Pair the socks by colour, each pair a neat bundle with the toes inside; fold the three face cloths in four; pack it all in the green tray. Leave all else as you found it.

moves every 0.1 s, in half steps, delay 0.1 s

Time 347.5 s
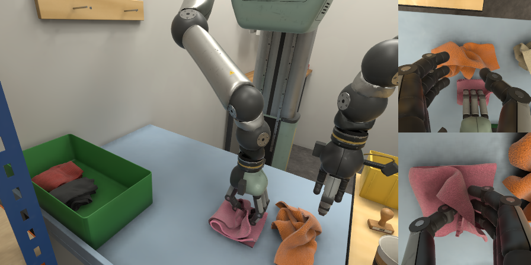C526 R537618369506600497587493451012t500486643i523514646m500515646r477513646e495511425 L577592355500600500445500417046t500532645i523469647m500469647r477469647e641482352

R511498496493500488500
R516498495493500488500i500501501
R516496495494500490500t500499501
R518496494494500490500
R515498494494500490500
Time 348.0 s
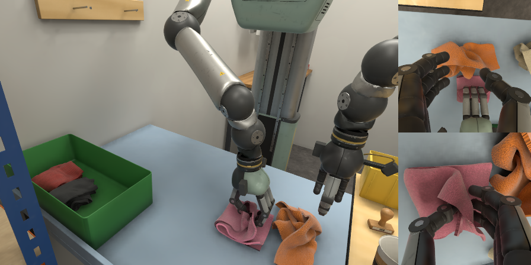C526 R541617366518598490585480452014t500483644i523515647m500515647r477514646e490512427 L577592356500600500445500417046t500532645i523469647m500469647r477469647e641482352

R512496497494502490500
R507486500496504493500
R504476502500506496500e486490496
R503464501501508497500
R502460503502508499500
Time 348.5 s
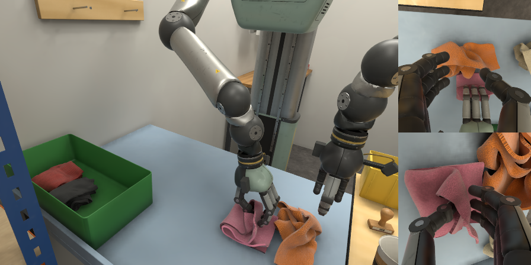C526 R544615365523596487582473450015t500483645i523515647m500515647r477514646e486513429 L577592356500600500445500417046t500532645i523469647m500469647r477469647e641482352

R501466506503510501500
R501474506503512501500
R500480507501512502500
R498484508502512503500t500497500i500503500m500503500r500504501
R497486511502512503500
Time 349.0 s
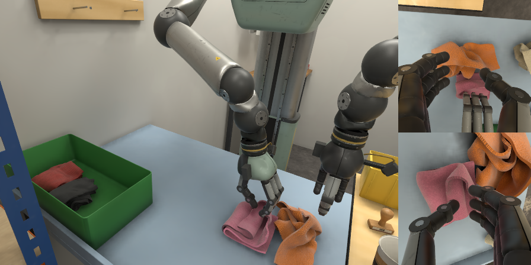C526 R544606366521597486576475441015t500483645i523515647m500515647r477514646e483511429 L577592356500600500445500417046t500532645i523469647m500469647r477469647e641483352

R500490507501508502500t500498500
Rt500499500r500502500
R499498503
hold
R499498503
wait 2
R494496506
R487496513501500502500
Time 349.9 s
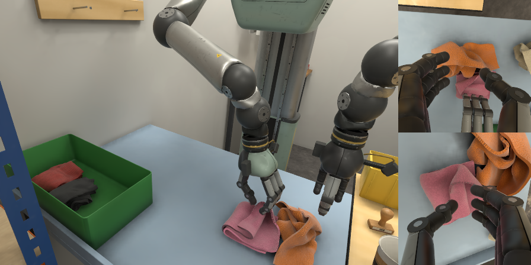C526 R544605367519597486574476437020t500481645i523518647m500518647r477518647e482511429 L577592356500600500445500417046t500532645i523469647m500469647r477469647e641483352

R477494520502498503500
R470492525502498503500
R465492528503498505500
R463492531503498505500
R459490533503498505500
